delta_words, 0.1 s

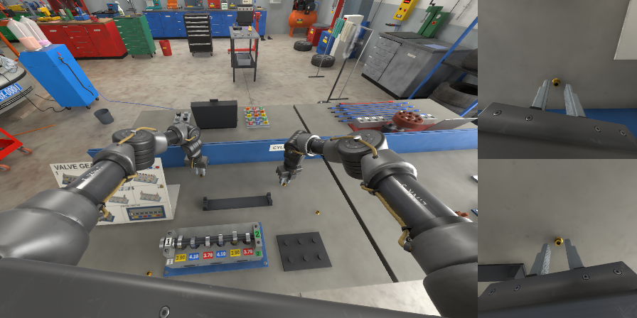R 242 708 467, 0 100 0, 96 0 27, 30. L -214 708 524, 0 100 0, -99 0 16, 29. Base. Camera 736, 0 75 66, 100 0 0

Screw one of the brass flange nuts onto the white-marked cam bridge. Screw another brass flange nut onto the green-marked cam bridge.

R right 1 down 5 L right 1 down 4 tipaway 0 B500500500
